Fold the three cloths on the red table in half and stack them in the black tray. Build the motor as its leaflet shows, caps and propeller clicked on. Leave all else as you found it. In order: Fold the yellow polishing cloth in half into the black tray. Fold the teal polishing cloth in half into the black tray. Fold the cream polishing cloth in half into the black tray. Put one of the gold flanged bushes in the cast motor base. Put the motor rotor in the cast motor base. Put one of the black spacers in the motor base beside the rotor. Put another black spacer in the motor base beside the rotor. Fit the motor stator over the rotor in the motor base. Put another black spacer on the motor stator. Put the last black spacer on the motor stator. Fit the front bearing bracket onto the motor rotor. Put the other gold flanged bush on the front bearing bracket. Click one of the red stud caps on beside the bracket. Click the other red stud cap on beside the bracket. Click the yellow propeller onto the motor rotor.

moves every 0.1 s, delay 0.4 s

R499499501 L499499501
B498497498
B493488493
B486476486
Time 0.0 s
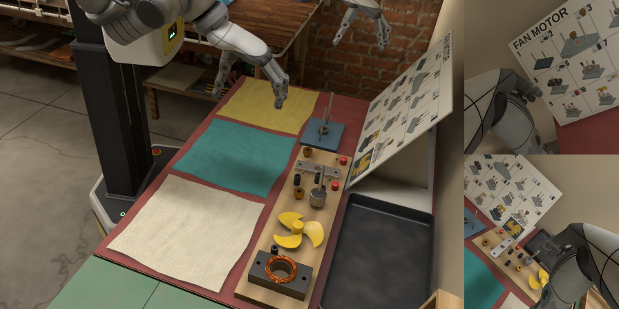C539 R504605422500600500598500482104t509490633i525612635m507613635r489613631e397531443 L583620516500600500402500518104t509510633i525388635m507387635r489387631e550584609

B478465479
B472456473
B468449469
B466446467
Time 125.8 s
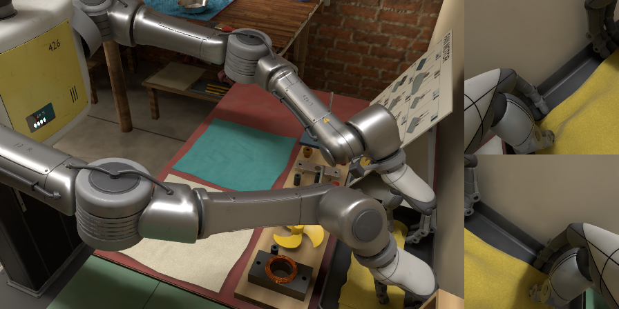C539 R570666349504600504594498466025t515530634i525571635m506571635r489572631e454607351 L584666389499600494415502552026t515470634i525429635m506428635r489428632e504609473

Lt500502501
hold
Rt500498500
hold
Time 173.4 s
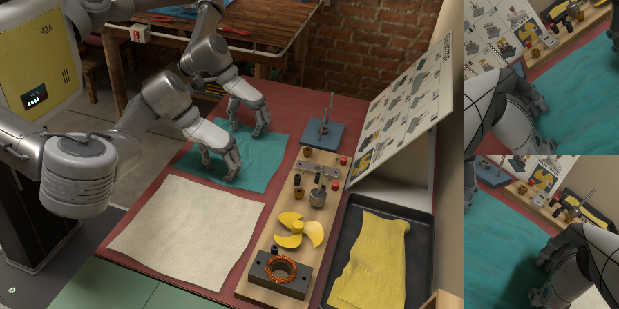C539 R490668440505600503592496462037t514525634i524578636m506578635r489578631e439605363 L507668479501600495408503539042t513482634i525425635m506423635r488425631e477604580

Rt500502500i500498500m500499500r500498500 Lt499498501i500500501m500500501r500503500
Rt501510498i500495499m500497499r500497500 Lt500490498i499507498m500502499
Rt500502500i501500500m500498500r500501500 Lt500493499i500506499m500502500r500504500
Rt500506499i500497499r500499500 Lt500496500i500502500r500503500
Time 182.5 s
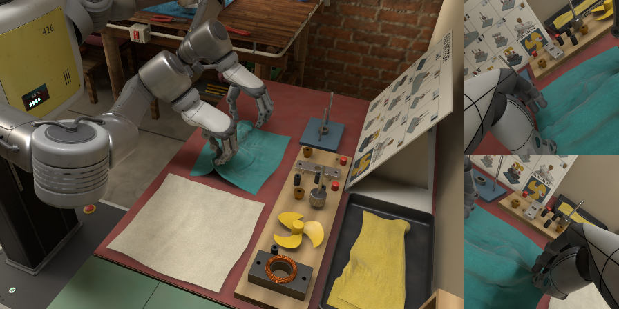C539 R490656439505600505592498462000t518547632i524561635m507559634r489556631e439597361 L507658479502600495408504539054t513484634i525415635m507414635r489414631e477598580

Rt501514494 L496506501t500499500i500502500r500501500
Rt501514494 L497506501t500497500i500505500m500505500r500503500
Rt501514494 L497506500t500498501i500505500r500505500
R499499499t501514494 L497507500i500505500m500506500
Rt501514494 L498507500t501497500i500505500m500505500r500505500
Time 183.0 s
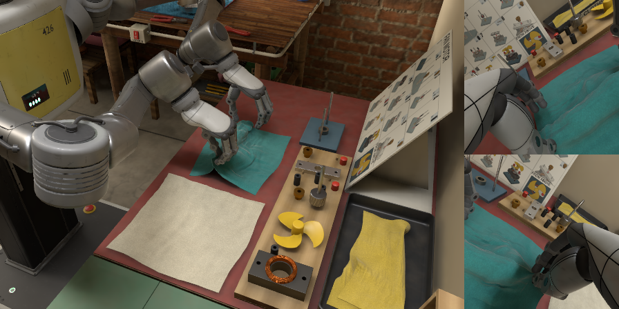C539 R490656439505600505592498462000t518547632i524561635m507559634r489556631e439597361 L507659479501600494408503539049t513481634i525416635m507414635r489417632e477599581

Rt501514494 L499507500t501496500m500505500r500503500
Rt501514494 L499507500t500499500i500501500m500501500r500503500
Rt501514494 L499507499t501490498i500505499m500502500r500504500
Rt501514494 L499507499t500499500i500501500r500501500
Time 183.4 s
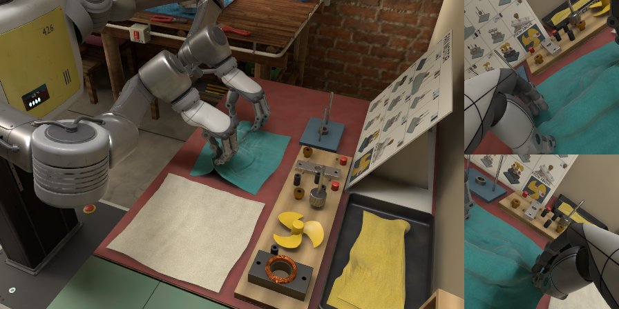C539 R490656439505600505592498462000t518547632i524561635m507559634r489556631e439597361 L506662479501600494408503539040t514477634i525422635m507420635r489422632e476601581

Rt501514494 L499506499t500493498i500504499r500502500
Rt501514494 L499504500t499504501i500498500m500501500r500498500
Rt501514494 L499503500m500501500
Rt501514494 Li500498501
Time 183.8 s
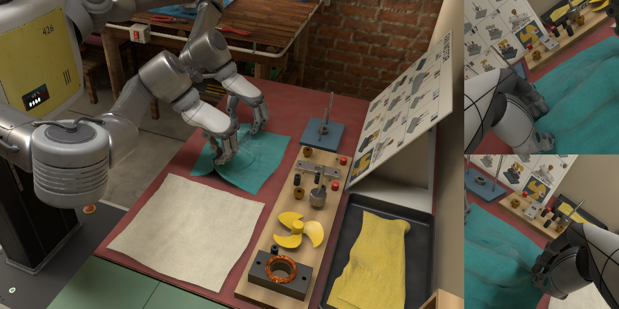C539 R490656439505600505592498462000t518547632i524561635m507559634r489556631e439597361 L506665479501600494408503539034t515474634i525425635m506423635r489425632e476603581

Rt501514494 Lt499505501
Rt501514494
Rt501514494 Lt499503501i500502500m500502500r500502500
Rt501514494 Lt500495499i500505499r500505500
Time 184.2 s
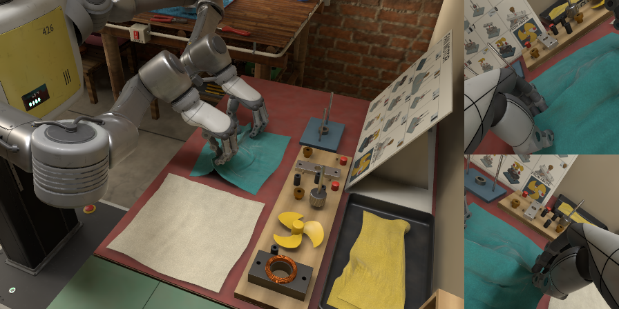C539 R490656439505600505592498462000t518547632i524561635m507559634r489556631e439597361 L506668479501600494408503539027t515469633i525427635m506425635r489426632e476605581

Rt501514494 Lt501483495i499511497m500505498r500506500
Rt501514494 Lt502474491i499515495m500507497r500505500
Rt501514494 Lt501480494i499510497m500506498r500503500
Rt501514494 Lt497516505i501491503m500498502r500497500
Rt501514494 L498499500r500498500
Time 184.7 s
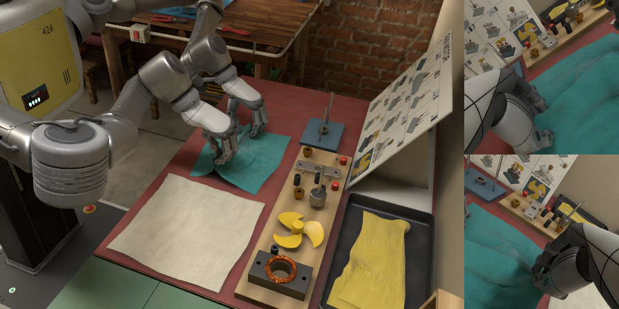C539 R490656439505600505592498462000t518547632i524561635m507559634r489556631e439597361 L506668479501600494408503539024t516468633i525429635m506427635r489428632e476605581

Rt501514494 Lt497517505i501493502m500498502
Rt501514494
Rt501514494 Lt499504502i500503500m500501501r500502500
Rt501514494 Lt500498500i499503499m500501500r500504500
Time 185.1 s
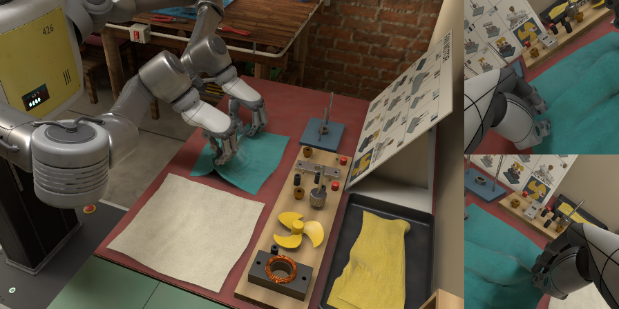C539 R490656439505600505592498462000t518547632i524561635m507559634r489556631e439597361 L506668479501600494408503539010t517459632i524433634m506431634r489430632e476605581

Rt501514494 Lt501488497i499508498m500503499r500505500
Rt501514494 Lt502481493i499512496m500506497r500505500
Rt501514494 Lt502478491i499512496m500507497
Rt501514494 Lt501480491i499511496m500508498
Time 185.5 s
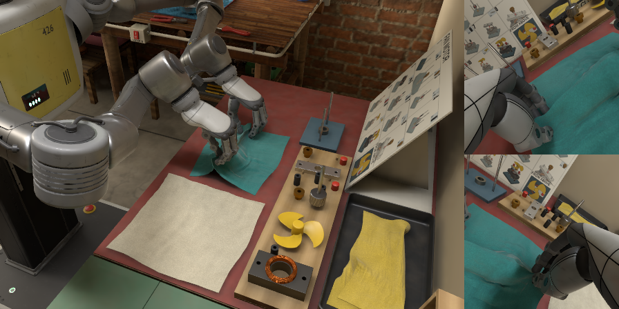C539 R490656439505600505592498462000t518547632i524561635m507559634r489556631e439597361 L506668479501600494408503539017t516464634i525430635m506431635r489430632e476605581

Rt501514494 Lt501480490i498512495m500506498
Rt501514494 Lt501480490i498513495m500506498r500501500
Rt501514494 Lt502479490i498515495r500502500
Rt501514494 Lt502479490m499507498
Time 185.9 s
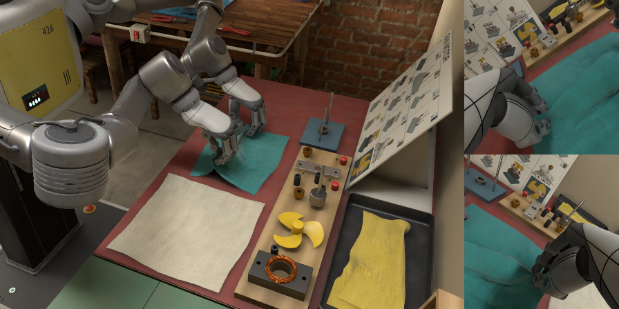C539 R490656439505600505592498462000t518547632i524561635m507559634r489556631e439597361 L506668479501600494408503539000t518452630i524437633m507435633r489436632e476605581

Rt501514494 Lt502479489i498516494r500502500
Rt501514494 L498500500t502478489i498517494m499508498r500502500
Rt501514494 Lt502478488
Rt501514494 L499499500t502478488
Rt501514494 Lt502477488i496517493m500508497r500502500
Rt501514494 Lt502477489
Rt501514494 Lt502477488i496518493
